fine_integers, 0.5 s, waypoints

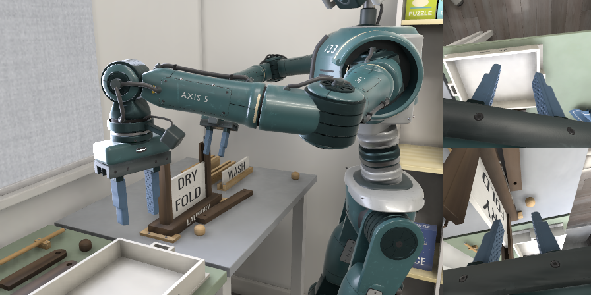R 432 -116 200, 15 40 -91, -93 36 0, 40. L 469 514 279, -1 1 -100, 65 76 0, 45. Base. Camera 257 1142 560, 12 -96 -26, -99 -12 -2
43204,-11557,19956,-15631,22724,3449,4019,46939,51419,27886,-10804,-29354,-55,4549,0,0,0

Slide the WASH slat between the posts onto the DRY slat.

38586,-22394,18006,-15681,22755,3503,4019,46944,51401,27911,-10803,-29352,-71,4549,0,12,1
